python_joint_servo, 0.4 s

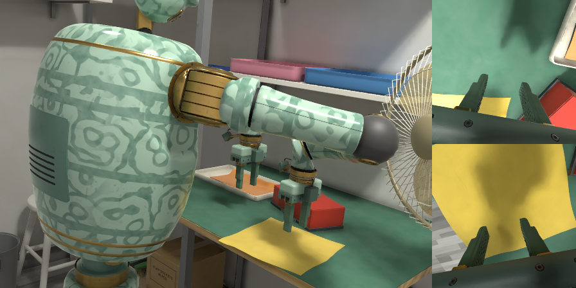R joints 87 56 -100 118 -132 89 -47, 417 -242 69, -1 1 -100, 100 -8 -1, 50. L joints 79 11 -80 82 105 -112 13, 505 13 94, 1 -1 -100, 100 -4 1, 50. Torso joints 281. Base. Camera -527 -875 519, 69 69 -22, 72 -69 8
right.servo_j([1.519, 0.969, -1.753, 2.052, -2.306, 1.550, -0.815])
right.gripper.move(0.050)
left.servo_j([1.372, 0.196, -1.400, 1.437, 1.834, -1.955, 0.226])
left.gripper.move(0.050)
torso.move(0.281)
base.move(0.000, 0.000, 0.000)

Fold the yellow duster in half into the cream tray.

right.servo_j([1.548, 1.034, -1.764, 2.022, -2.270, 1.533, -0.979])
left.servo_j([1.369, 0.056, -1.470, 1.451, 1.822, -1.936, 0.441])
